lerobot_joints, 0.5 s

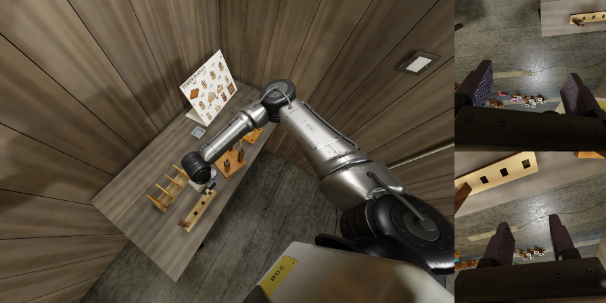R joints 78 29 -107 114 79 -76 78, 381 -83 1034, -14 -2 -99, 16 -99 0, 50. L joints 160 68 -127 115 123 -107 44, 352 380 1466, 0 0 -100, 0 -100 0, 94. Torso joints 523. Base. Head -40 63. Camera 208 -41 1653, 35 -29 -89, -65 -76 0
{"right_j1.pos": 78.5, "right_j2.pos": 28.9, "right_j3.pos": -107.0, "right_j4.pos": 114.1, "right_j5.pos": 79.3, "right_j6.pos": -75.6, "right_j7.pos": 78.3, "right_grip.pos": 53, "left_j1.pos": 159.8, "left_j2.pos": 68.3, "left_j3.pos": -126.9, "left_j4.pos": 115.1, "left_j5.pos": 123.1, "left_j6.pos": -107.3, "left_j7.pos": 43.9, "left_grip.pos": 100, "t1.pos": 523.5, "forward.pos": 0.0, "left.pos": 0.0, "turn_left.pos": 0.0, "pan.pos": -40.2, "tilt.pos": 62.9}

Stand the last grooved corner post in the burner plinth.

{"right_j1.pos": 75.5, "right_j2.pos": 10.0, "right_j3.pos": -106.4, "right_j4.pos": 104.6, "right_j5.pos": 79.2, "right_j6.pos": -76.9, "right_j7.pos": 82.0, "right_grip.pos": 53, "left_j1.pos": 159.8, "left_j2.pos": 68.4, "left_j3.pos": -126.9, "left_j4.pos": 115.2, "left_j5.pos": 123.1, "left_j6.pos": -107.2, "left_j7.pos": 43.9, "left_grip.pos": 100, "t1.pos": 524.1, "forward.pos": 0.0, "left.pos": 0.0, "turn_left.pos": 0.0, "pan.pos": -40.1, "tilt.pos": 62.9}
